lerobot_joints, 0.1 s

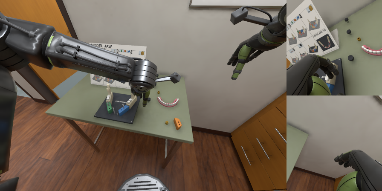R joints 122 69 -86 110 -103 104 -116, 440 -373 1155, 1 -1 -100, 87 -50 1, 96, tips 15 -12 123, 21 106 124, 4 106 125, -13 107 122, -28 104 102. L joints 122 11 -108 112 80 -77 106, 428 -22 1010, -3 1 -100, -100 -9 3, 40, tips 15 -20 124, 24 -74 125, 6 -74 125, -10 -40 66, -22 -39 60. Torso joints 382. Base. Head -3 44. Camera 104 -6 1355, 72 -3 -70, -5 -100 0
{"right_j1.pos": 122.1, "right_j2.pos": 69.1, "right_j3.pos": -86.3, "right_j4.pos": 110.2, "right_j5.pos": -103.5, "right_j6.pos": 103.9, "right_j7.pos": -116.3, "right_grip.pos": 100, "right_thumb_x.pos": 15.0, "right_thumb_y.pos": -12.0, "right_thumb_z.pos": 123.1, "right_index_x.pos": 21.1, "right_index_y.pos": 105.6, "right_index_z.pos": 124.2, "right_middle_x.pos": 4.0, "right_middle_y.pos": 106.3, "right_middle_z.pos": 125.3, "right_ring_x.pos": -12.5, "right_ring_y.pos": 106.7, "right_ring_z.pos": 121.6, "right_little_x.pos": -28.1, "right_little_y.pos": 104.4, "right_little_z.pos": 102.2, "left_j1.pos": 122.1, "left_j2.pos": 11.3, "left_j3.pos": -108.3, "left_j4.pos": 111.6, "left_j5.pos": 80.4, "left_j6.pos": -76.9, "left_j7.pos": 106.1, "left_grip.pos": 41, "left_thumb_x.pos": 14.9, "left_thumb_y.pos": -19.5, "left_thumb_z.pos": 124.3, "left_index_x.pos": 24.2, "left_index_y.pos": -74.0, "left_index_z.pos": 125.4, "left_middle_x.pos": 6.2, "left_middle_y.pos": -74.5, "left_middle_z.pos": 125.0, "left_ring_x.pos": -10.1, "left_ring_y.pos": -40.3, "left_ring_z.pos": 65.8, "left_little_x.pos": -21.5, "left_little_y.pos": -39.1, "left_little_z.pos": 59.5, "t1.pos": 382.2, "forward.pos": 0.0, "left.pos": 0.0, "turn_left.pos": 0.0, "pan.pos": -2.6, "tilt.pos": 44.2}

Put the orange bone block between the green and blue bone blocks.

{"right_j1.pos": 122.2, "right_j2.pos": 69.0, "right_j3.pos": -86.3, "right_j4.pos": 110.1, "right_j5.pos": -103.5, "right_j6.pos": 103.9, "right_j7.pos": -116.3, "right_grip.pos": 100, "right_thumb_x.pos": 14.9, "right_thumb_y.pos": -12.0, "right_thumb_z.pos": 123.1, "right_index_x.pos": 21.1, "right_index_y.pos": 105.6, "right_index_z.pos": 124.3, "right_middle_x.pos": 3.9, "right_middle_y.pos": 106.3, "right_middle_z.pos": 125.3, "right_ring_x.pos": -12.6, "right_ring_y.pos": 106.7, "right_ring_z.pos": 121.6, "right_little_x.pos": -28.2, "right_little_y.pos": 104.3, "right_little_z.pos": 102.2, "left_j1.pos": 120.2, "left_j2.pos": 11.6, "left_j3.pos": -106.1, "left_j4.pos": 112.3, "left_j5.pos": 77.1, "left_j6.pos": -69.0, "left_j7.pos": 93.3, "left_grip.pos": 42, "left_thumb_x.pos": 15.1, "left_thumb_y.pos": -18.8, "left_thumb_z.pos": 124.3, "left_index_x.pos": 24.2, "left_index_y.pos": -74.1, "left_index_z.pos": 125.4, "left_middle_x.pos": 6.1, "left_middle_y.pos": -74.5, "left_middle_z.pos": 125.0, "left_ring_x.pos": -10.1, "left_ring_y.pos": -40.2, "left_ring_z.pos": 65.8, "left_little_x.pos": -21.2, "left_little_y.pos": -39.1, "left_little_z.pos": 58.7, "t1.pos": 381.9, "forward.pos": 0.0, "left.pos": -0.1, "turn_left.pos": 0.0, "pan.pos": -2.6, "tilt.pos": 44.2}
